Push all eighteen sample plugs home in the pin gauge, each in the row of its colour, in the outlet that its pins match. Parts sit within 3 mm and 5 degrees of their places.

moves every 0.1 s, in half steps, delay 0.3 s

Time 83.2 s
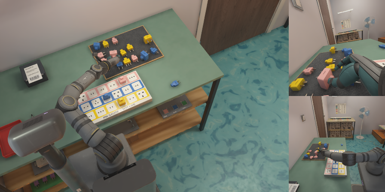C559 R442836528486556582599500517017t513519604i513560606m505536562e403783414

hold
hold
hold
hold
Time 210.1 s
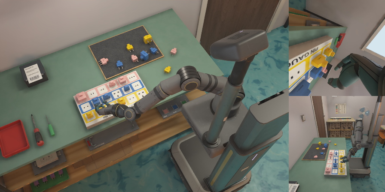C559 R434823443460545579410498456016t512519604i513560606m506535560e539751435

R623498615402528484500
R619496611404530487500m500500501
R618496609410530490500e581472572
R621498609411530494500e574482560
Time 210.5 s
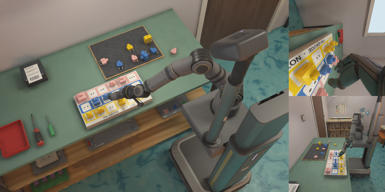C559 R452824459474582551405489470017t512519604i513560606m506536561e554739447

R626498612409532498500e564488550
R634500618408534503500
R641502626411536506500
R648504630416538506500
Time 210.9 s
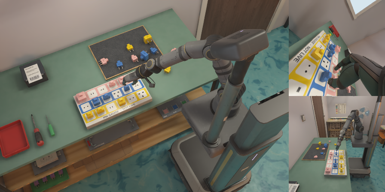C559 R469824472484598514402485489017t512518604i513560606m506536562e564735456

R651506631422538506500
R652506629432538505500
R651506628442540504500
R648508622453540499500
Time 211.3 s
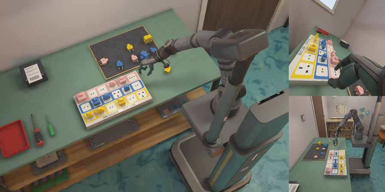C559 R493824492478592466403484520017t512518604i513560606m506536562e574736467

R632516607463538495500
R608526586473532494500
R571532557485524495500
R541530533
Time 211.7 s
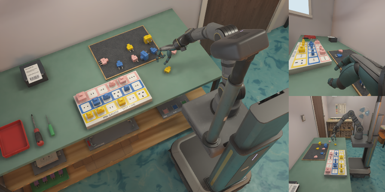C559 R514825510468578446409491542017t512518604i513560606m506536562e579739474

R518520514
R507510505499502499500
hold
hold
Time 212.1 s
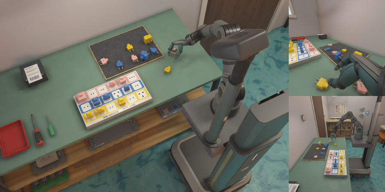C559 R528829521461572443417499555017t512518604i513560606m506536562e582743480

hold
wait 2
R499500499
hold
hold
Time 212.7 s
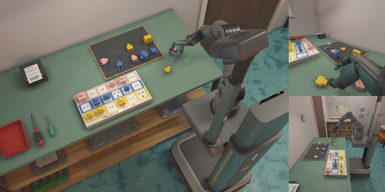C559 R529830521461572443417500556017t512518604i513560606m506536562e582744481

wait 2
R495510494
R489522485
R483538475500498500500
R477548469
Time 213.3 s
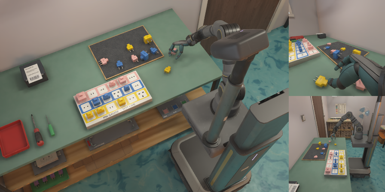C559 R528830521461572443417500556017t512518604i513560606m506536562e582744481

R478554466500496500500
R479554471
R487550482
R495546491
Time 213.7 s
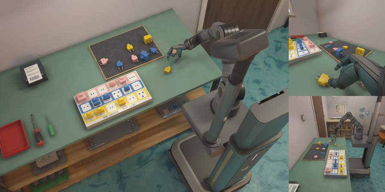C559 R526836517462572442417500555017t512518604i513560606m506536562e581745482

R497536497
R500526500
hold
hold
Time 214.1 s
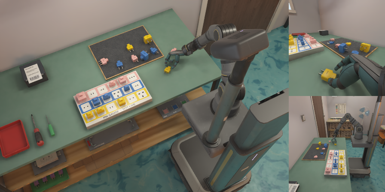C559 R523845514462572442416500554017t512518604i513560606m506536562e580750486

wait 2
R500500500t500504501i500493500
R501502501
Rt500504500i500493499
Rt500506500i501493500
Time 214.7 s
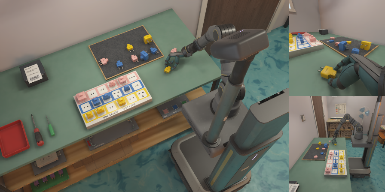C559 R523847514462572442416500555017t512518604i513560606m506536562e580751487

Ri501494500
Rt499503500i500498500
Rt501512496i502488495m500500499
R500498500t502524490i504477488m500500498
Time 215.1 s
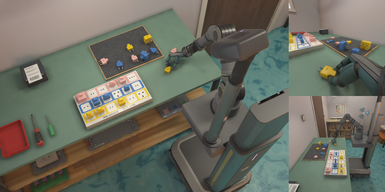C559 R523847514462572442416500555009t513523605i513552606m506536562e580751487

R500488500t503528488i506473486m500500497
R499472499t501521492i503481491
R500448500t501514496i502487495m500500497
R499426499
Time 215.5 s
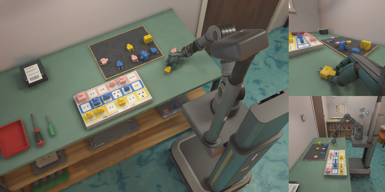C559 R523847514462572442416500555006t513524605i514549605m506536561e580751487

R497410497501498499500t502514495m500500497
R488404492504496496500t502516495i501484494
R460410474515486487500t503520493i502481492m500500497
R430424453527476476500t503523492i503478490
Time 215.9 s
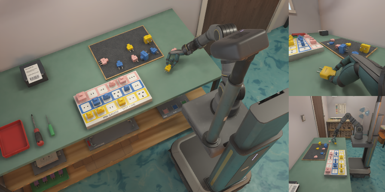C559 R523841514462572442416500555006t513525604i515550605m506536558e581747484

R392442428544462465500t504526490i505476488m500500498
R368456411559452460500t504524490i504477488m500501498
R353462404571446462500t503516494i502484493
R349464399578444467500t503517494i503483493
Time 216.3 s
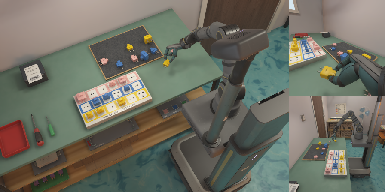C559 R517825510473580446412503548005t513525604i514550605m506536555e578737470

R352466399582444477500t502521492i503480491m500501499
R354470395581444486500t502524491i504477489
R358474391580444495500t503527489i504474487
R361478386578444502500t505529487i503471484
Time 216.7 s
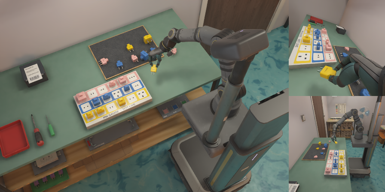C559 R495820495504597477403510522006t514525604i514549605m506537553e570734458

R366484379575444511500t505531486i505471483
R370488372571446516500t505531485
R380492368565450522500e441528394
R392498366558452526500e449534379
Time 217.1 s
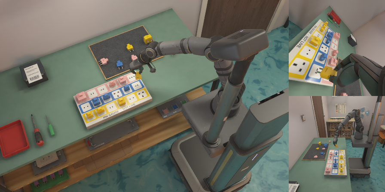C559 R475817482509598518400510499006t513525604i514549605m506538552e563734451

R410506374550458528500
R428516387541464525500
R450534418530474521500
R469548447521482514500
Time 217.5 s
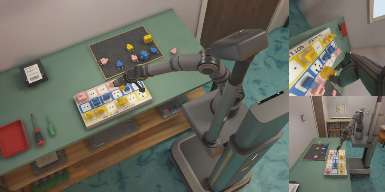C559 R454815462490585552404505474006t514525604i514549605m506538552e553738436

R486550475
R495542491t504528488i506473486
R500526500t503520493i504480491
R503514503501500501500t502514496i502487495
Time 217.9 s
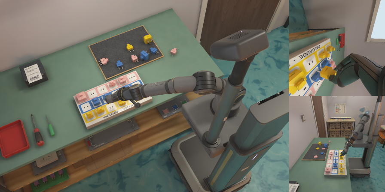C559 R443819447471571564409500458006t514526604i514549605m506538552e548747417

hold
hold
hold
hold
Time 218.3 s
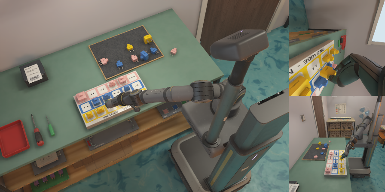C559 R442824445468569565410500456007t515524604i513549605m506538552e546752411

hold
hold
R501500504
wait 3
Rt500515495m499496501
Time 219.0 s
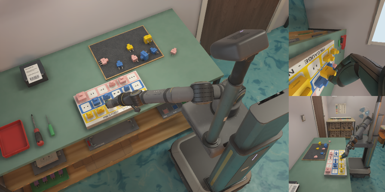C559 R443825445468569565410500456007t515524605i513550605m506538552e546752410

hold
hold
hold
Ri503486494
hold
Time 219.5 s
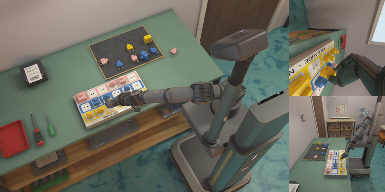C559 R443825446468569565410500456005t514525604i513550605m505535553e546752411

hold
hold
hold
R500500503
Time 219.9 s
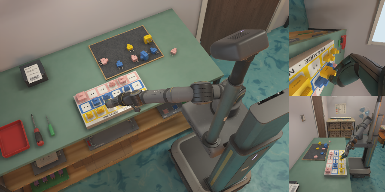C559 R443825446468569565410500456005t514525604i514550605m505534553e546752411

R499506501499500501500
R497510500
R499512499497502503500
R499510499
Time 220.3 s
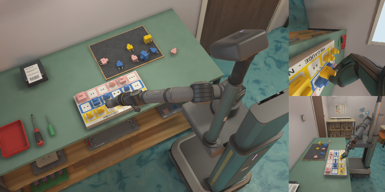C559 R442825446468569565410500456005t514525604i515550605m505534553e546752410

R500510500
R500510500
R501510501
R501510501
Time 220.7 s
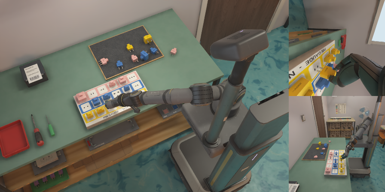C559 R442827445468569565410498457005t514525604i515550605m505534553e546754409

R503510503
R501510501
R501508501
R501506501
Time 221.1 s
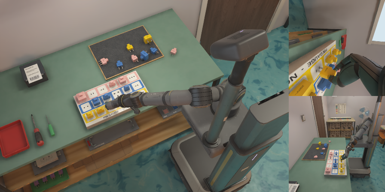C559 R442828445468569564410498457005t514525604i515550605m505534553e545755408

hold
hold
R501510504
R503516506
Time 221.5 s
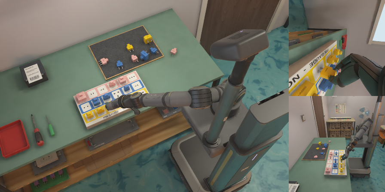C559 R442830445468569564410498457005t513525604i515550605m505534553e545756407

R503522506
R504526504
R504526504
R504528504
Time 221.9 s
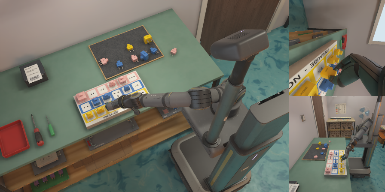C559 R442831445468569564410498457004t512525604i515550605m505534553e544757407

R504528504
hold
R501518504
R501506504
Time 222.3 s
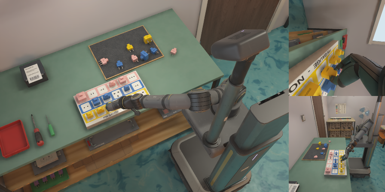C559 R442832445467569564410497457004t511526604i513551605m505534553e544759406

R501500504
R500494503
R500492503
hold
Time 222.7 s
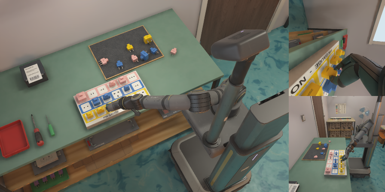C559 R442833445467569564410497457004t511526604i514552605m505534553e544759405

hold
hold
R501498501t501510497i501489496
Rt500504499i500496499
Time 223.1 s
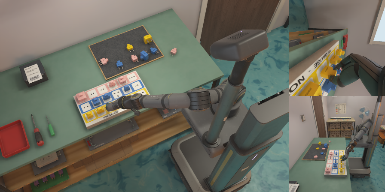C559 R442832445468569564410498457004t513526604i515551605m505534553e544758406

Rt500499500i500501500
R501496501t500499500i500501500
R503486503t500498500i500502500
R503476506t500498500i500502500
R515464519500508494500t500495500i500506500m500500502
R529458538496520487500t500496500i499505500m500501504
R555462569491536476500m500500505
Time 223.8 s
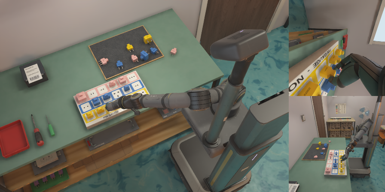C559 R442831445468569564410498457009t513523604i515554605m505534553e544757407

R576470599486550467500i499502500m500501505
R595480622479560459500i499501500m500501504
R605486634472564455500m500502504
R611488640464564457500m501501502
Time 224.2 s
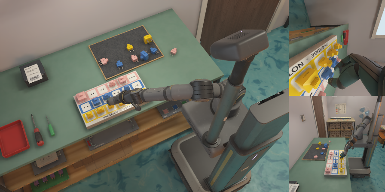C559 R448826452481573566405504468015t513519604i514558605m505534558e546751413

R612488641455562460500
R613490643448560466500m500501501
R615492644443558473500
R619494646440556481500
